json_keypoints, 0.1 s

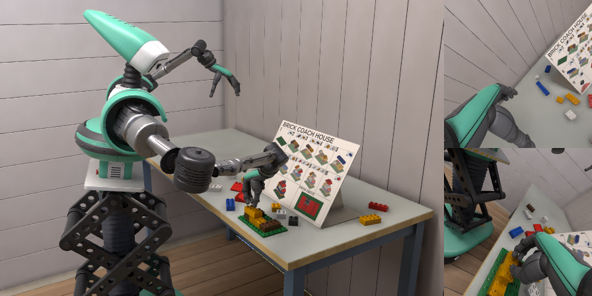R 423 -200 835, -1 1 -100, -26 96 1, 14, tips 15 32 124, 24 61 125, 6 61 125, -10 41 66, -22 39 59. L 448 312 1113, 0 0 -100, -100 -1 0, 96, tips 15 12 123, 21 -106 124, 4 -106 125, -13 -107 122, -28 -104 102. Base. Camera 49 -1446 1426, 20 93 -30, 98 -22 -1
{"right": {"points": [424.3, -201.9, 954.9, 427.7, -217.0, 834.7, 418.7, -183.9, 835.2], "thumb": [15.5, 31.8, 124.4], "index": [23.8, 60.9, 125.4], "middle": [6.2, 61.3, 125.2], "ring": [-9.7, 40.6, 66.0], "little": [-21.6, 39.4, 59.2]}, "left": {"points": [448.1, 312.2, 1232.9, 389.9, 311.7, 1112.9, 505.9, 312.6, 1112.8], "thumb": [15.1, 12.0, 123.1], "index": [21.1, -105.7, 124.2], "middle": [4.0, -106.2, 125.3], "ring": [-12.5, -106.9, 121.6], "little": [-28.1, -104.4, 102.2]}, "base": [0.0, 0.0, 0.000]}

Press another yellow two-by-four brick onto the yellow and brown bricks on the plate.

{"right": {"points": [424.4, -201.8, 954.9, 425.9, -210.0, 834.8, 420.6, -190.7, 835.1], "thumb": [15.5, 39.0, 121.8], "index": [23.3, 54.8, 123.4], "middle": [6.3, 56.6, 123.2], "ring": [-9.7, 40.6, 65.0], "little": [-21.4, 39.4, 59.2]}, "left": {"points": [448.2, 312.3, 1232.7, 390.0, 311.7, 1112.8, 506.0, 312.6, 1112.6]}, "base": [-0.1, 0.1, 0.000]}
